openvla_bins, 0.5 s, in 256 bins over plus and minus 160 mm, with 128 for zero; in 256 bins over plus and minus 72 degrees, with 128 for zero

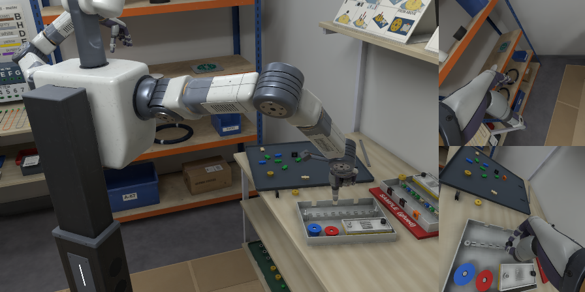R 362 151 1265, 5 90 44, 36 -43 83, 3, tips 15 35 124, 16 60 125, 7 45 63, -10 43 56, -22 42 51. L -407 -413 1689, 6 90 44, -41 42 -81, 96, tips 15 12 123, 21 -106 124, 4 -106 125, -13 -107 122, -28 -104 102. Base. Camera 814, -6 -90 -44

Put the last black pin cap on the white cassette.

146 171 97 128 128 128 0 128 128 128 128 128 128 128 128 128 128 128 128 128 128 128 128 128 128 128 128 128 255 128 128 128 128 128 128 128 128 128 128 128 128 128 128 128 128 128 128
